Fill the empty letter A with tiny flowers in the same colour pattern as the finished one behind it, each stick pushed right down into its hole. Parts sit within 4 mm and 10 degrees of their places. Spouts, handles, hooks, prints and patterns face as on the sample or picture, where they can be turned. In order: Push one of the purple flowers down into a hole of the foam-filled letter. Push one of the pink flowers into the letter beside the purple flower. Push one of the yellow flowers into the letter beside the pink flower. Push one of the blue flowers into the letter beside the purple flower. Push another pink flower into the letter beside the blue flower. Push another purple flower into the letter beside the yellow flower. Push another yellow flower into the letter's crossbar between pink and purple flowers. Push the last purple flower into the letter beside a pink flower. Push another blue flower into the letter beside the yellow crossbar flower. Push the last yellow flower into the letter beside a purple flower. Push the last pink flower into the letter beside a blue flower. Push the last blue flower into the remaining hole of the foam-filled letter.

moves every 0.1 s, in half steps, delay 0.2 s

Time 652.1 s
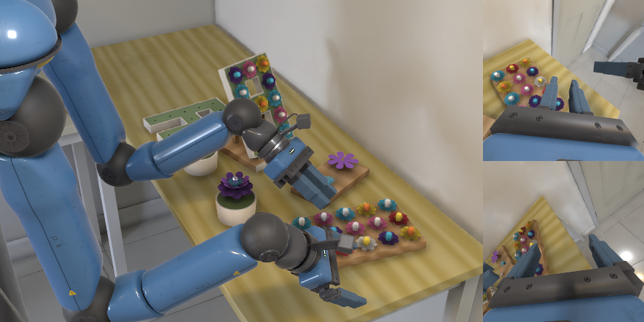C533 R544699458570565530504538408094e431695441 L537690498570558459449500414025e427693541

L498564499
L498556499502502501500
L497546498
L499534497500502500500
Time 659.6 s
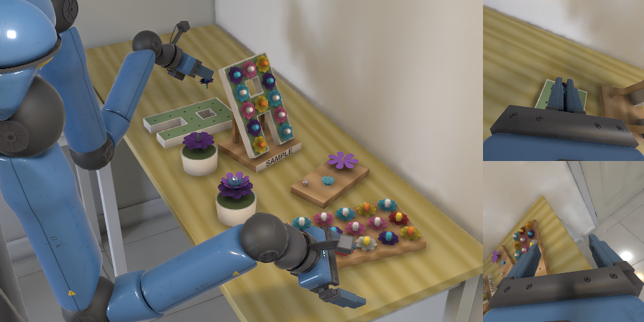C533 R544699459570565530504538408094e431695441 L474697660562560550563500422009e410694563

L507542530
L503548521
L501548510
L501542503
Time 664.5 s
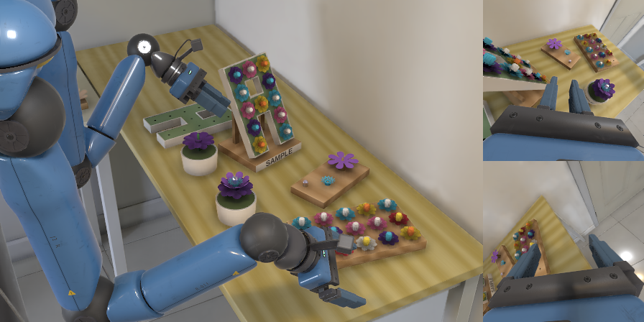C533 R544699458570565530504538408094e431695441 L490684577578558477471500404025e400696543

L572522425500524500500
L574524426500524500500
L576526427500522500500
L575526429500522500500
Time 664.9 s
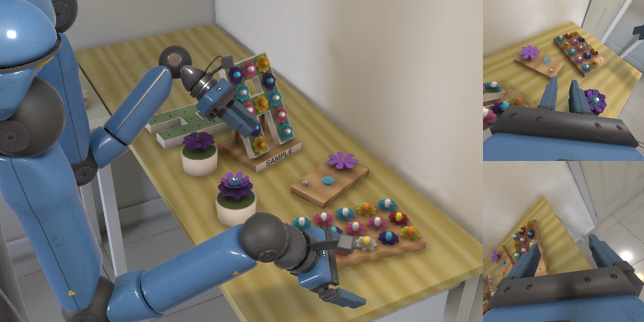C533 R544699458570565530504538408094e431695441 L506688561572559463454500411025e405696548

L575526429500522500500
L573526428500522500500
L573528428500522500500
L569530430502522501500
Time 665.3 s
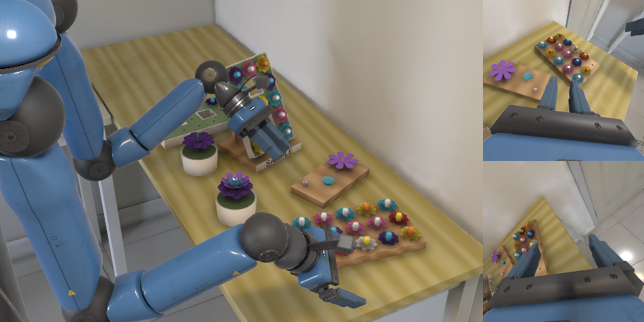C533 R544699458570565530504538408094e431695441 L522694545564559452440500420025e416695551

L564532434502520501500
L556536443500516500500
L545536455500514500500
L530536467500510500500
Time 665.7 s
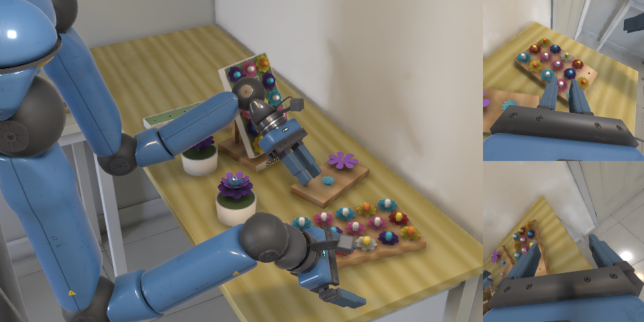C533 R544699458570565530504538408094e431695441 L536702531556560443429500430025e429692552

L518534478500506500500
L509526489
L504516498
L500508500
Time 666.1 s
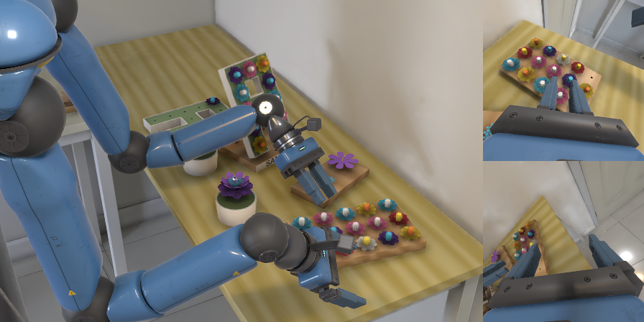C533 R544699458570565530504538408094e431695441 L541709525552561440425500434025e433691551

hold
hold
hold
L500514500
L503526499
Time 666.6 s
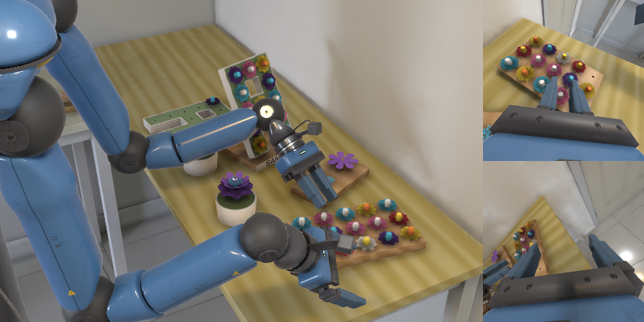C533 R544699458570565530504538408094e431695441 L541710525553561440425500434025e432691551

L501530498
L500528500
L499522502
L500512500
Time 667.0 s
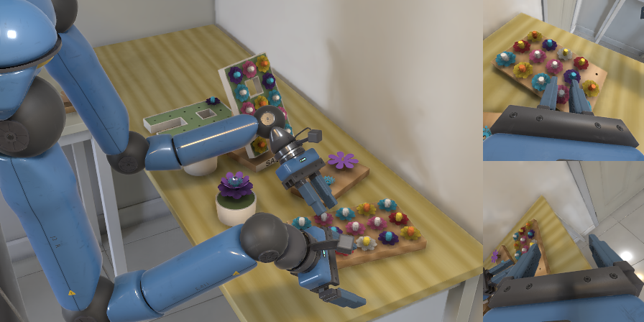C533 R544699458570565530504538408094e431695441 L541716525553561440425500434025e432691551

hold
L500500500
L500500500500500500483
hold
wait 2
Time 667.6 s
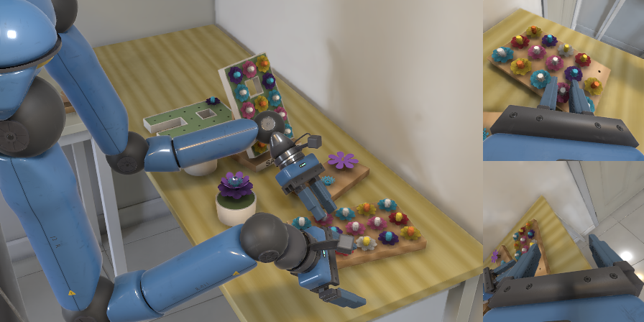C533 R544699458570565530504538408094e431695441 L541718525553561440425500434025e431691551

hold
hold
L500498500
L500492500
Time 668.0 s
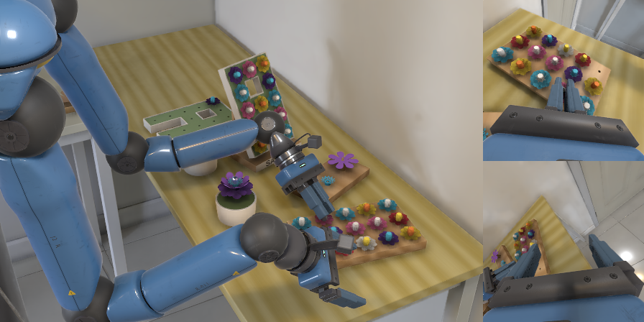C533 R544699458570565530504538408094e431695441 L541718525553561440425500434010e431691551

L500486500
L499476502
L499464502
L494450506500498500500
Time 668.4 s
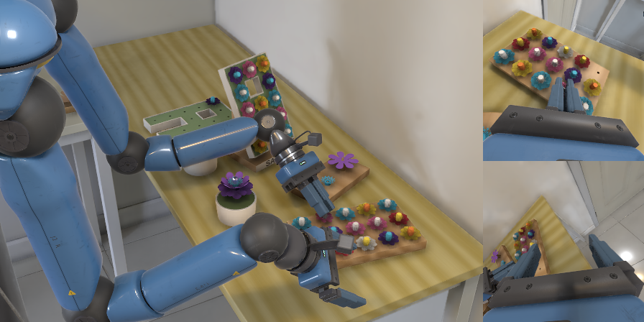C533 R544699458570565530504538408094e431695441 L541715525553561440425500434009e432691551

L487442513500496500500
L471440527500492500500
L456444544498486499500
L444452557498482499500
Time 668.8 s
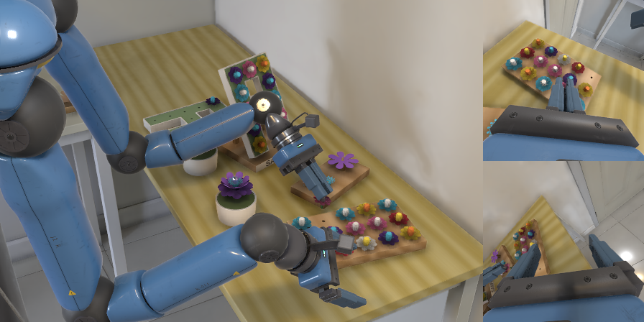C533 R544699458570565530504538408094e431695441 L538703529555561442428500431008e430692551

L436460566498480499500
L431468570498480499500
L430472572498478499500
L430476574500478500500
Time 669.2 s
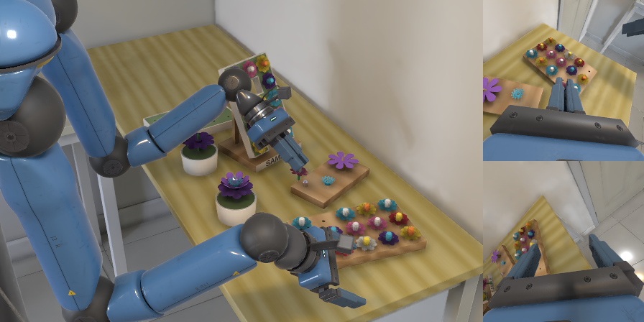C533 R544699458570565530504538408094e431695441 L524694543564559451439500421008e418695552

L430476574500478500500
L430476574498478499500
L429478576500476500500
L429480576500476500500
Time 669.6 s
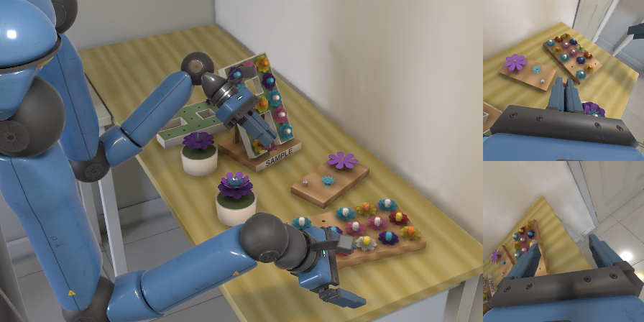C533 R544699458570565530504538408094e431695441 L508688560572558462453500412008e407696549

L431482577500476500500
L432484580500474500500
L431486582500474500500
L432490583500472500500
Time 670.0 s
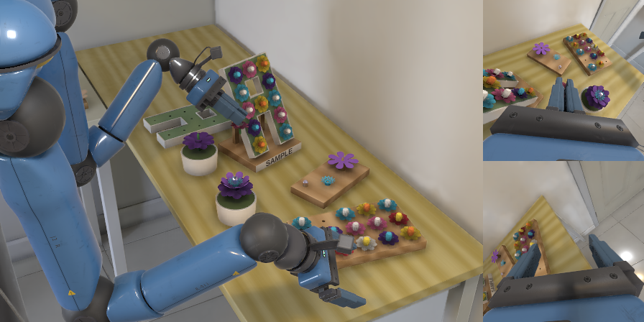C533 R544699458570565530504538408094e431695441 L492683577578558476471499404008e401696545

L435494587500470500500
L441500591502468501500
L451506594502464501500
L465516594501464503500
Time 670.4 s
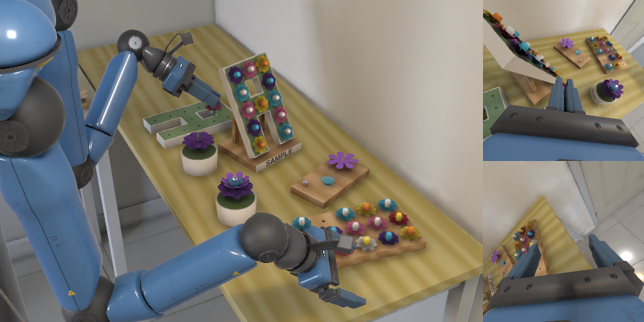C533 R544699458570565530504538408094e431695441 L478682596581558494493500400008e401696542

L483524593501464503500
L502534588501462503500
L517540586501462503500
L527542582502464501500
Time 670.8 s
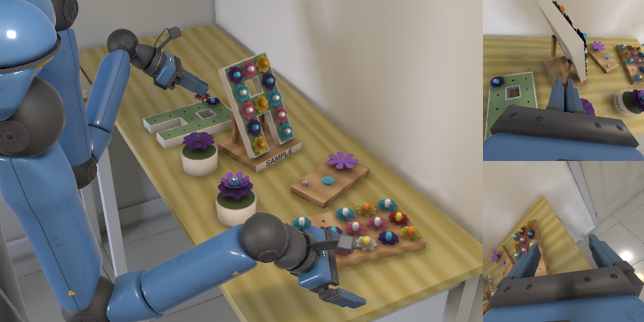C533 R544699458570565530504538408094e431695441 L473687616579559517521500402008e402696544

L530540577502466501500
L523534569499470502500
L514524561499474502500
L503514552502478501500
